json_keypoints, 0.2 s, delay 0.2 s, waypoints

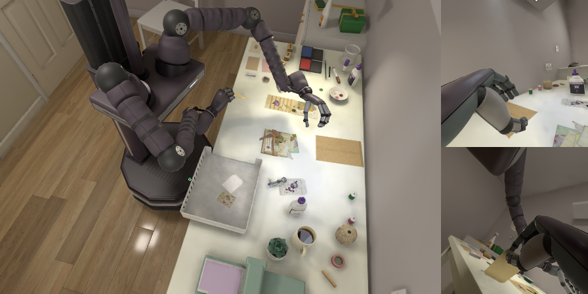R 306 257 84, 16 91 -38, 7 37 92, 0, tips 15 34 140, 15 45 142, 7 35 72, -9 34 63, -23 33 56. L 740 277 91, 42 -68 -60, -78 8 -63, 50, tips 15 -9 140, 21 -75 141, 4 -75 141, -12 -75 136, -28 -77 121. Camera 786 -651 1131, -28 48 -83, 86 52 0
{"right": {"points": [287.1, 148.0, 129.3, 305.5, 253.6, 74.4, 306.8, 261.1, 92.9], "thumb": [15.2, 33.8, 140.3], "index": [15.4, 45.5, 141.9], "middle": [6.8, 35.3, 71.5], "ring": [-8.8, 33.5, 62.6], "little": [-22.5, 33.0, 56.4]}, "left": {"points": [690.5, 358.6, 163.8, 713.1, 279.7, 69.4, 767.7, 274.1, 113.4], "thumb": [15.1, -9.3, 139.5], "index": [21.0, -74.6, 140.5], "middle": [4.1, -74.8, 140.6], "ring": [-12.4, -75.1, 136.1], "little": [-27.7, -77.1, 121.1]}}

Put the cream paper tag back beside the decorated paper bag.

{"right": {"points": [296.0, 149.6, 139.4, 315.5, 254.4, 83.4, 316.8, 262.1, 101.8], "thumb": [15.7, 48.1, 135.7], "index": [17.8, 31.1, 135.2], "middle": [6.8, 35.3, 67.5], "ring": [-8.8, 34.3, 60.3], "little": [-22.5, 34.0, 53.4]}, "left": {"points": [690.0, 359.2, 163.9, 712.6, 280.3, 69.6, 767.1, 274.7, 113.5], "thumb": [15.4, -9.6, 139.4], "index": [21.0, -74.3, 140.5], "middle": [4.0, -74.8, 140.4], "ring": [-12.4, -75.0, 136.0], "little": [-27.7, -78.2, 121.1]}}
